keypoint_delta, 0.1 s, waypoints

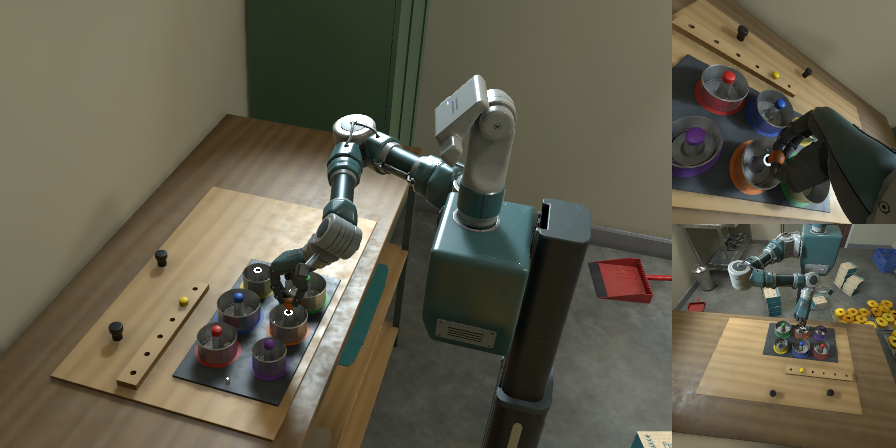R -57 1031 1183, 0 100 0, -86 0 50, 12, tips 16 29 124, 24 57 126, 6 55 124, -10 42 56, -22 42 51. Base. Camera 1135, 2 58 82, 100 -4 0

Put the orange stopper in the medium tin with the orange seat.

R500504500490500506510500494t502516495i497487495m500495497r500500499l500500500 B500500500
